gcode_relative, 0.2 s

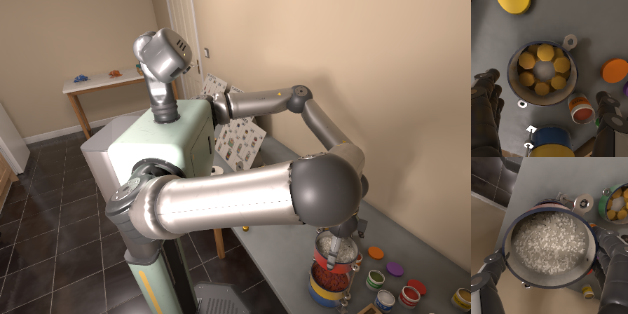R 517 -63 1016, -1 0 -100, 39 92 -1, 115, tips 0 -66 145, 23 62 147, 0 66 147, -23 62 147. L 591 146 873, 0 0 -100, 90 -43 0, 126, tips 0 76 145, 23 -74 146, 0 -74 147, -23 -74 147. Base. Camera 336 -572 1665, -16 82 -55, 99 14 -7

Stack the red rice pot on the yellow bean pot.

T1 G91 G1 X-0.8 Y-0.2 Z-16.0 A0.0 B0.0 C0.0 S99.7
